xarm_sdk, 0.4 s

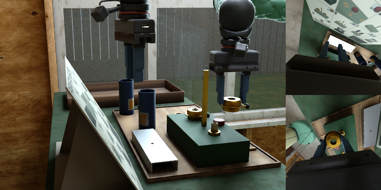R 631 373 171, -1 0 -100, 95 32 -1, 48. L 852 512 252, 0 0 -100, 61 -79 0, 29. Camera 689 1215 388, 19 -95 -24, -98 -20 -1
right.set_servo_cartesian([631.1, 372.8, 171.5, -179.6, 0.0, 108.6])
right.set_gripper_position(371)
left.set_servo_cartesian([851.5, 512.1, 252.3, 179.8, 0.2, 37.6])
left.set_gripper_position(227)

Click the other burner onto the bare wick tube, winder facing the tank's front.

right.set_servo_cartesian([668.3, 365.1, 139.5, -179.6, -0.3, 115.7])
right.set_gripper_position(279)
left.set_servo_cartesian([852.0, 511.7, 252.1, 179.8, 0.2, 37.6])
